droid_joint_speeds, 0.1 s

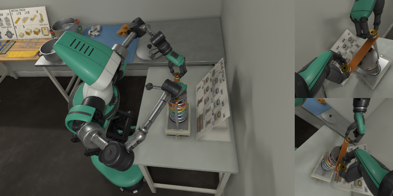R joints 122 39 -80 94 121 -76 -25, 494 -27 326, -1 0 -100, 10 100 0, 22, tips 15 29 124, 23 65 125, 5 65 125, -10 41 57, -22 41 52. L joints 137 61 -92 120 93 -76 42, 489 147 322, 0 -1 -100, -94 34 0, 21, tips 18 -29 124, 24 -67 126, 7 -64 125, -10 -41 57, -22 -41 52. Torso joints 145. Base. Camera 593 -655 1113, -23 60 -76, 97 17 -16

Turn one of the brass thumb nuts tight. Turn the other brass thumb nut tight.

[0.25, 0.19, -0.20, 0.46, -0.54, 0.33, 1.22, 0.93, 0.000, 0.000, 0.000, 0.000, 0.000, 0.000, 0.000, 0.000, 0.000, 0.000, 0.000, 0.000, 0.000, 0.000, 0.000, -0.14, 0.06, 0.05, -0.27, 0.58, 0.21, -1.35, 0.93, 0.000, 0.000, 0.000, 0.000, 0.000, 0.000, 0.000, 0.000, 0.000, 0.000, 0.000, 0.000, 0.000, 0.000, 0.000, -0.001, 0.000, 0.000, 0.00]
